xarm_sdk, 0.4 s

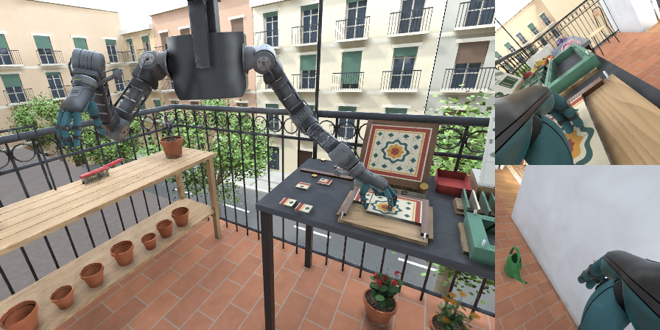R 557 -244 375, 0 0 -100, 100 0 0, 96, tips 15 -12 123, 21 106 124, 4 106 125, -13 107 122. L 386 650 40, 9 19 -98, -48 -85 -21, 63, tips 16 -8 124, 24 -85 126, 7 -85 125, -10 -40 66. Base. Camera 1209 273 533, -93 -10 -36, -8 99 -6
right.set_servo_cartesian([556.6, -243.5, 374.9, -180.0, 0.0, 90.0])
right.set_gripper_position(850)
right.move_thumb(15.0, -12.0, 123.1)
right.move_index(21.1, 105.6, 124.2)
right.move_middle(4.0, 106.3, 125.3)
right.move_ring(-12.5, 106.7, 121.6)
left.set_servo_cartesian([385.5, 650.0, 39.6, -167.8, 0.7, -29.0])
left.set_gripper_position(554)
left.move_thumb(15.6, -7.8, 124.2)
left.move_index(24.1, -85.4, 125.7)
left.move_middle(6.5, -85.5, 125.4)
left.move_ring(-9.8, -40.0, 65.8)
base.move(0.0, 0.0, 0.0)

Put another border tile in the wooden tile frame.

left.set_servo_cartesian([351.0, 613.4, 63.0, -171.3, 0.4, -29.0])
left.set_gripper_position(546)
left.move_thumb(15.1, -9.5, 124.2)
left.move_index(24.1, -85.6, 125.7)
left.move_middle(6.5, -85.7, 125.4)
left.move_ring(-9.8, -40.0, 65.9)
